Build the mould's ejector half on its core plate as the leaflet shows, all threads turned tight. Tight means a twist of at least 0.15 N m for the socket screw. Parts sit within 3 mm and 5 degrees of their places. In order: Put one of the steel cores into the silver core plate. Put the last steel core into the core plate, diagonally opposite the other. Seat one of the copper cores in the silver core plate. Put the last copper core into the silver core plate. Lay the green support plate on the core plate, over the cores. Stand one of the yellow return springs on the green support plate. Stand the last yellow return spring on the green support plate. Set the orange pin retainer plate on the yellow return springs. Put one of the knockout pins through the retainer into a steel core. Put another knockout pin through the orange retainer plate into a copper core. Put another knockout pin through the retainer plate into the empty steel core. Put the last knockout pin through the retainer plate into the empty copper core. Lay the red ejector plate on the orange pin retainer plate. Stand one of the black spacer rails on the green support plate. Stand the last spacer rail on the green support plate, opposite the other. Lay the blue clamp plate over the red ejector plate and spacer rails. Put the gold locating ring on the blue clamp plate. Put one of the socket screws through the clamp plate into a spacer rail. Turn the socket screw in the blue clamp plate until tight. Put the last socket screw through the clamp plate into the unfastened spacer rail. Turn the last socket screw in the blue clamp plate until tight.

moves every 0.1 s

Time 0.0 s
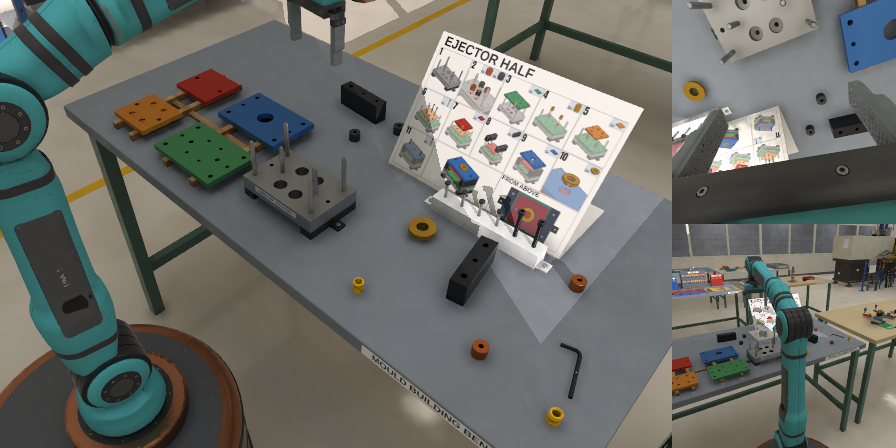C543 R490622493500600500437500578110

R499499499500500500460
R503505504500498500460
R510514512500495500460
R518525522500491500460
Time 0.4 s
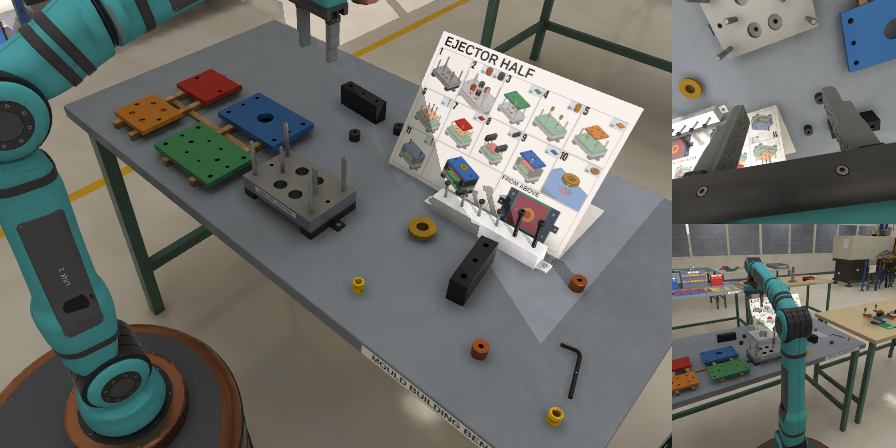C543 R492624495500600500435500576057

R525535529500487500476
R530541534500485500500
R532544537500484500500
R533545538500483500500
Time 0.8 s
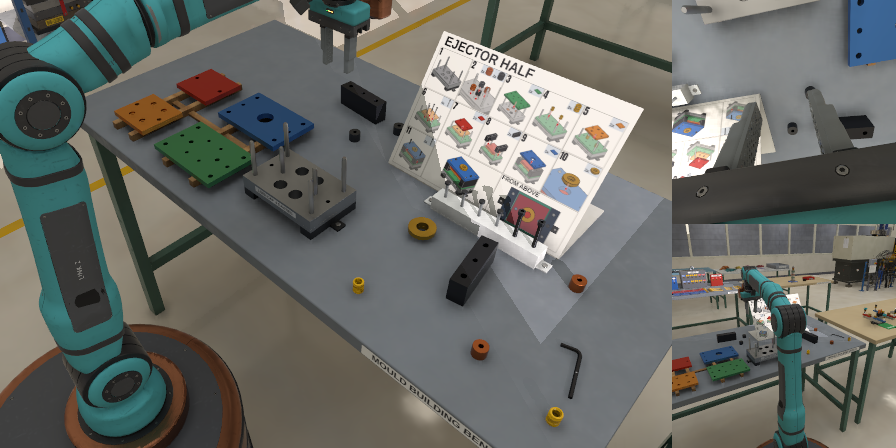C543 R502638506500600500423500564043

R532545538501483500500
R532545537501483500500
R532545537501484499500
R533545538500484499500
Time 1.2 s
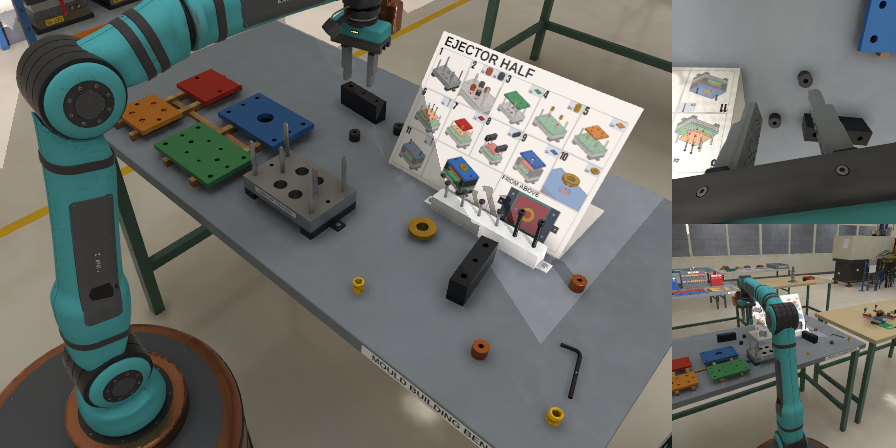C543 R512653519500600500412500548043

R533545538500484499500
R533545539500483500500
R533546538500483500500
R533546537501483500500
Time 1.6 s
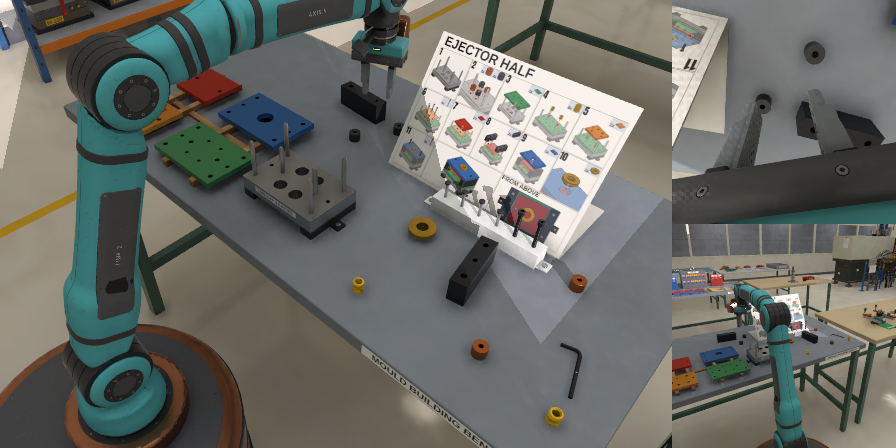C543 R522666530500600500406500533043

R533546536501484500500
R530544527501487500500
R527541514500491500500
R521535501500495499500
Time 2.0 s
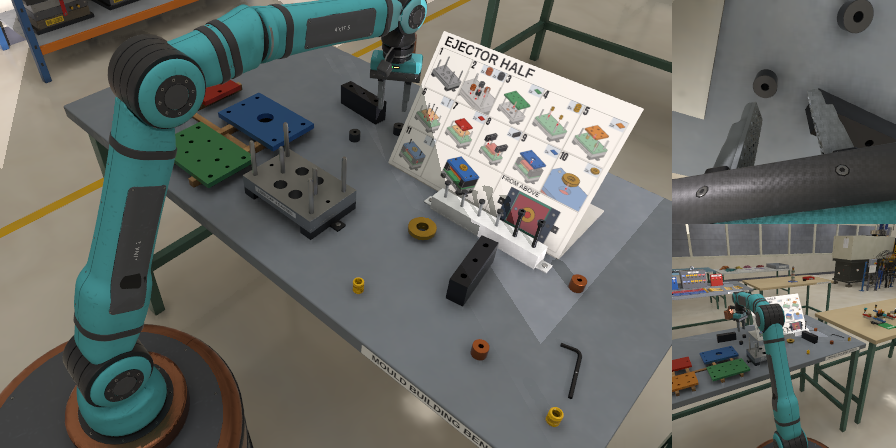C543 R533683540499600500401499517043

R516528493
R510520492
hold
hold
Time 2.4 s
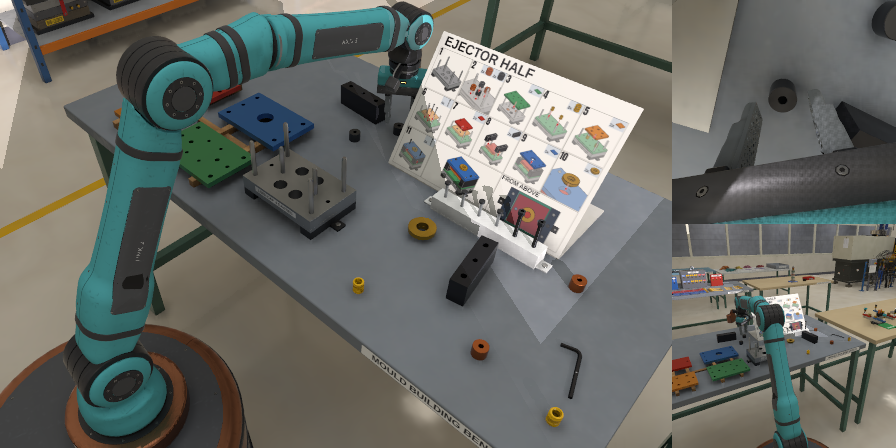C543 R537690538500600500401500516043

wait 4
R499498499
R499497499
hold
hold
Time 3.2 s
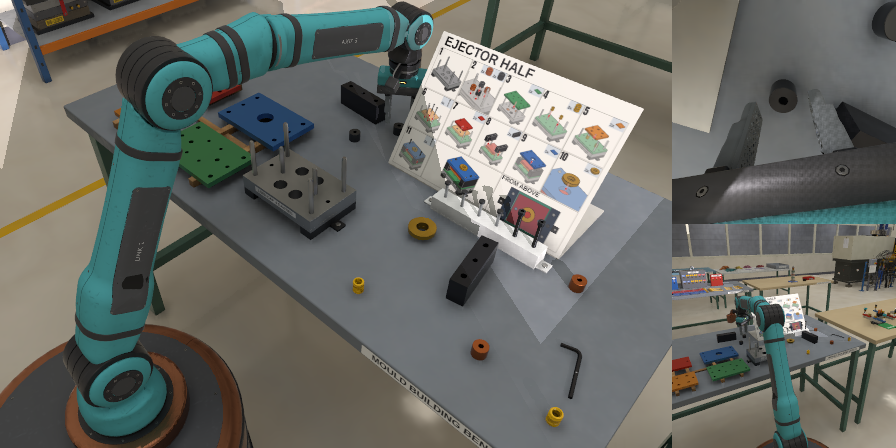C543 R537689538500600500401500516043

hold
R499500499
R500506499
R500512499
R501511500
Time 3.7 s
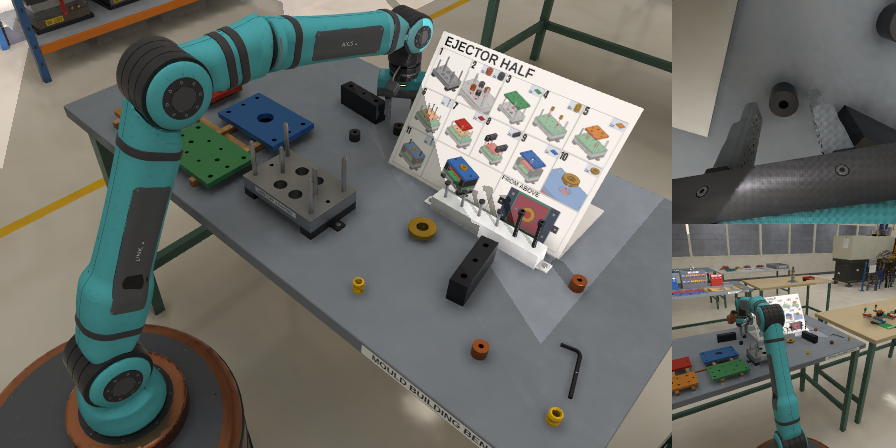C543 R537691538500600500401500516043

hold
hold
R499500499
hold
R499499499
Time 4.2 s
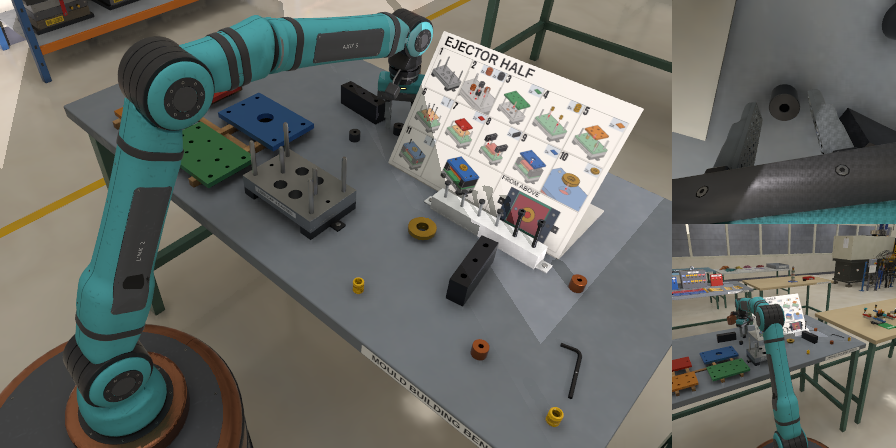C543 R537693538500600500401500516043

R499498499500500500460
R499498499500500500460
R499499499500500500469
hold
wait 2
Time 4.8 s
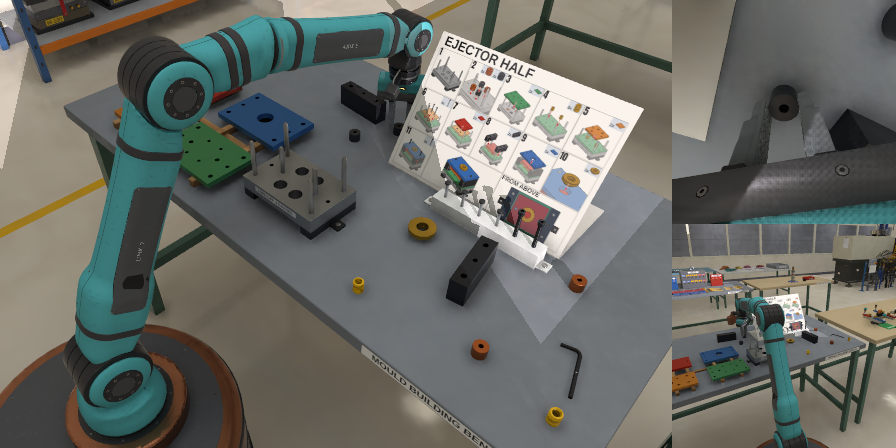C543 R537693538500600500401500516026

R498492502
R494479505
R485468503
R472463495500502500500
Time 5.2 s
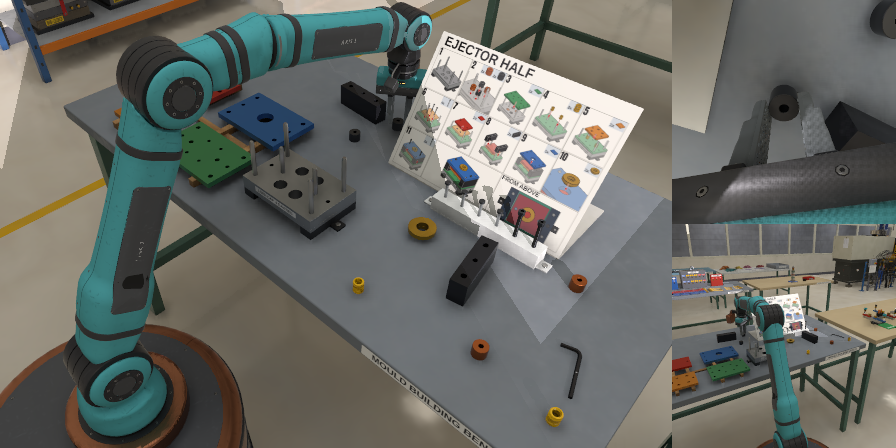C543 R536689539500600500401500516026

R461467481500504500500
R455475466500505500500
R453482454501506500500
R453487448500507500500
